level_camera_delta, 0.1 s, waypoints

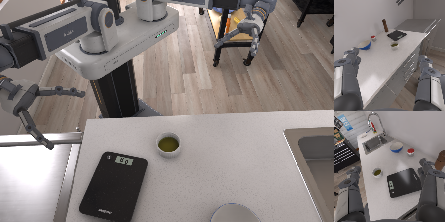R -259 458 354, 89 37 -28, -38 23 -90, 126, tips 0 -75 146, 12 74 147, -12 74 147. L 244 506 711, -59 31 -75, -69 30 66, 126, tips 0 75 145, 12 -74 147, -12 -74 147. Camera 764, 0 77 63, 100 0 0

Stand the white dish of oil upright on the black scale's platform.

hold
